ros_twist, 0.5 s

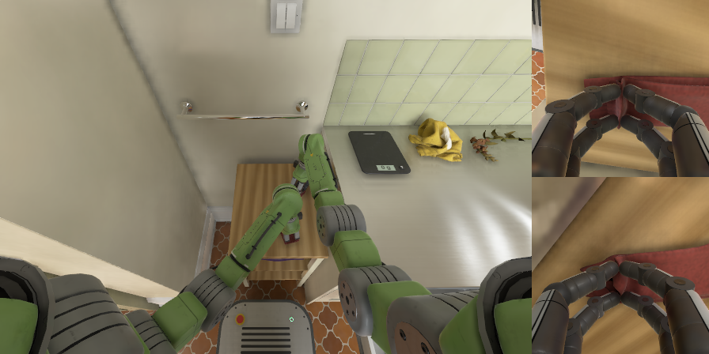R 612 -153 100, -2 2 -100, -72 69 3, 0, tips 19 -9 146, 18 7 145, -18 7 145, -18 -8 145. L 406 -89 100, 2 -11 -99, 97 23 0, 0, tips 18 9 145, 18 -7 145, -18 -9 145, -18 8 145. Base. Head 0 53. Camera 108 -1 843, 60 0 -80, 0 -100 0

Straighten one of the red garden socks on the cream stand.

right_twist: {linear: {x: 0.001, y: 0.001, z: -0.002}, angular: {x: 0.00, y: 0.01, z: -0.01}}
right_gripper: {position: 0.000}
right_thumb: {thumb_x: 0.000, thumb_y: 0.000, thumb_z: 0.000}
right_index: {index_x: 0.000, index_y: 0.002, index_z: 0.002}
right_middle: {middle_x: 0.000, middle_y: 0.000, middle_z: 0.000}
right_ring: {ring_x: 0.000, ring_y: -0.004, ring_z: 0.003}
left_twist: {linear: {x: 0.000, y: 0.000, z: -0.003}, angular: {x: 0.00, y: 0.00, z: 0.00}}
left_gripper: {position: 0.066}
left_thumb: {thumb_x: 0.000, thumb_y: 0.085, thumb_z: 0.008}
left_index: {index_x: 0.000, index_y: -0.084, index_z: 0.010}
left_middle: {middle_x: 0.000, middle_y: -0.077, middle_z: 0.011}
left_ring: {ring_x: 0.000, ring_y: 0.078, ring_z: 0.012}
cmd_vel: {linear: {x: 0.000, y: 0.000}, angular: {z: 0.000}}
head: {pan: 0.00, tilt: 0.00}
